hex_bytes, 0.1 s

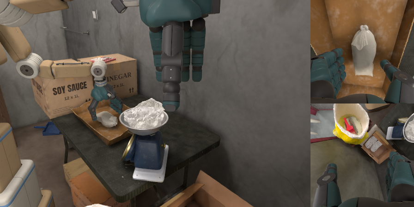R 42 141 419, 5 100 -7, 16 7 98, 156, tips 0 -96 181, 43 93 184, 14 93 184, -14 93 184, -43 93 184. L -274 566 1127, 2 99 15, -75 11 -65, 114, tips 0 71 181, 43 -69 184, 14 -69 184, -14 -69 184, -43 -69 184. Camera 1392, 1 41 91, 100 -1 0

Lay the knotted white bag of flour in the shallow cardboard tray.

8008008008008008000008008008008008008008008008008008008008008008007E87E670480080080033D800800800800800800800800800800800800800800800
